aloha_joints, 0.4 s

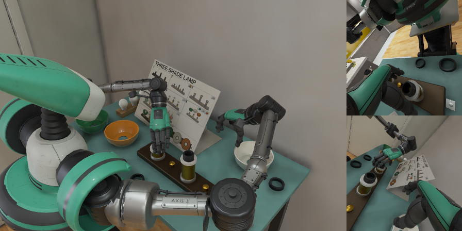R joints 107 60 -87 82 131 -76 -59, 539 -232 194, 2 14 -99, 16 98 14, 72, tips 15 3 124, 24 90 126, 6 90 125, -10 40 66, -21 39 59. L joints 87 31 -73 94 116 -88 -72, 414 10 102, 2 -3 -100, 71 71 -1, 96, tips 15 12 123, 21 -102 125, 4 -107 125, -12 -102 122, -29 -98 106. Torso joints 224. Base. Camera -140 -652 823, 57 59 -57, 71 -70 -1
[1.516, 0.540, -1.275, 1.648, 2.026, -1.541, -1.249, 1.00, 0.015, 0.012, 0.123, 0.021, -0.102, 0.125, 0.004, -0.107, 0.125, -0.012, -0.102, 0.122, -0.029, -0.098, 0.106, 1.871, 1.042, -1.520, 1.424, 2.289, -1.335, -1.031, 0.75, 0.015, 0.003, 0.124, 0.024, 0.090, 0.126, 0.006, 0.090, 0.125, -0.010, 0.040, 0.066, -0.021, 0.039, 0.059, 0.224, 0.000, 0.000, 0.000]

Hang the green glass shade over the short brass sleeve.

[1.510, 0.608, -1.247, 1.693, 2.050, -1.549, -1.231, 0.80, 0.015, -0.003, 0.124, 0.021, -0.092, 0.125, 0.004, -0.092, 0.125, -0.012, -0.091, 0.121, -0.027, -0.084, 0.109, 1.871, 1.042, -1.520, 1.425, 2.288, -1.334, -1.030, 0.75, 0.015, 0.003, 0.124, 0.024, 0.090, 0.126, 0.006, 0.091, 0.125, -0.010, 0.040, 0.065, -0.021, 0.039, 0.059, 0.224, 0.000, 0.000, 0.000]
